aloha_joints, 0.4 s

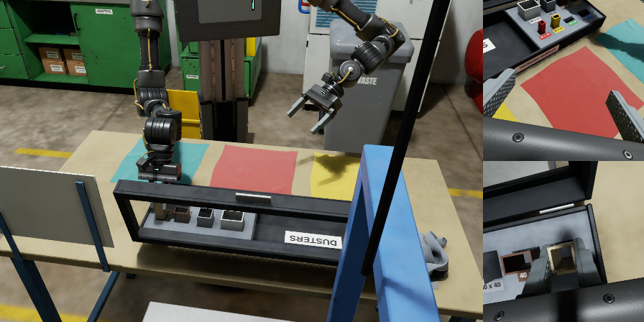R joints 23 6 -13 86 30 -85 2, 621 -300 102, 39 -15 -91, -35 -94 0, 24. L joints 30 53 -43 119 -48 -6 56, 457 167 219, 28 -77 -57, -94 -34 0, 110. Torso joints 937. Base. Camera 1501 -243 884, -79 16 -60, 20 98 0
[0.519, 0.922, -0.755, 2.069, -0.836, -0.099, 0.979, 1.00, 0.398, 0.106, -0.226, 1.499, 0.520, -1.488, 0.033, 0.22, 0.937, 0.000, 0.000, 0.000]

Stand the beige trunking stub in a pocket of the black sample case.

[0.519, 0.922, -0.755, 2.069, -0.836, -0.099, 0.979, 1.00, 0.393, 0.094, -0.210, 1.477, 0.510, -1.459, 0.028, 0.19, 0.937, 0.000, 0.000, 0.000]
